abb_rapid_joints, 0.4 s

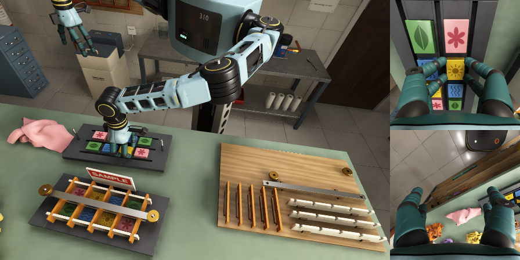R joints 130 84 -114 118 -79 101 125, 383 -362 1096, 0 0 -100, 0 100 0, 112, tips 19 -66 131, 19 66 131, -19 66 131, -19 -66 131. L joints 88 8 -110 69 -84 71 91, 516 11 891, 0 0 -100, 86 51 0, 29, tips 18 23 130, 19 -22 131, -19 -22 131, -19 23 131. Torso joints 739. Base. Camera 734 432 1500, -56 -35 -75, -60 80 7
T_ROB_R: MoveAbsJ [129.6,84.0,-114.4,118.3,-79.3,101.3,124.6], vmax, fine, tool0;
T_ROB_R: g_MoveTo 111.7;
T_ROB_R: Set_thumb [18.6,-65.9,131.1];
T_ROB_R: Set_index [18.6,65.8,131.2];
T_ROB_R: Set_middle [-18.6,65.8,131.2];
T_ROB_R: Set_ring [-18.6,-65.8,131.2];
T_ROB_L: MoveAbsJ [88.5,8.0,-109.8,68.7,-84.1,70.6,90.9], vmax, fine, tool0;
T_ROB_L: g_MoveTo 28.7;
T_ROB_L: Set_thumb [18.5,23.3,130.4];
T_ROB_L: Set_index [18.6,-21.7,130.6];
T_ROB_L: Set_middle [-18.6,-21.5,130.9];
T_ROB_L: Set_ring [-18.6,23.3,130.6];
Set_torso [738.7];
Set_base [0.0,0.0,0.0];

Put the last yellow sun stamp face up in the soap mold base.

T_ROB_R: Set_thumb [18.6,-65.8,131.2];
T_ROB_R: Set_index [18.6,65.7,131.2];
T_ROB_R: Set_middle [-18.6,65.7,131.2];
T_ROB_R: Set_ring [-18.6,-65.7,131.2];
T_ROB_L: MoveAbsJ [88.6,8.2,-109.7,68.7,-84.0,70.7,90.6], vmax, fine, tool0;
T_ROB_L: g_MoveTo 31.3;
T_ROB_L: Set_thumb [18.4,25.3,130.4];
T_ROB_L: Set_index [18.6,-23.9,130.6];
T_ROB_L: Set_middle [-18.6,-23.7,130.9];
T_ROB_L: Set_ring [-18.6,25.4,130.7];
Set_base [0.0,0.1,0.0];
